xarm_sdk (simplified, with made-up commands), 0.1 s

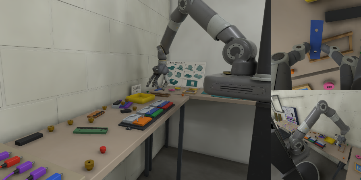R 608 -206 877, 2 0 -100, 99 -12 2, 23, tips 0 -25 176, 30 109 169, 0 21 178, -30 103 172. Base. Camera -129 963 1085, 64 -75 -17, -76 -65 1
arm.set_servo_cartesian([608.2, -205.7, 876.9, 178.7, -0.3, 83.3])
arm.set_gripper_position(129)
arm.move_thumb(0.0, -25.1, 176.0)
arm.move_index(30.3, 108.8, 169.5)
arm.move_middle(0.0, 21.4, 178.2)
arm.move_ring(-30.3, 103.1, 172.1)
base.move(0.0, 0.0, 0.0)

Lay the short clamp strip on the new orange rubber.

arm.set_servo_cartesian([583.7, -153.0, 879.8, 179.3, -0.7, 85.3])
arm.set_gripper_position(48)
arm.move_thumb(0.0, -20.8, 174.8)
arm.move_index(30.3, 105.8, 171.5)
arm.move_middle(0.0, 14.2, 176.1)
arm.move_ring(-30.3, 100.6, 173.4)
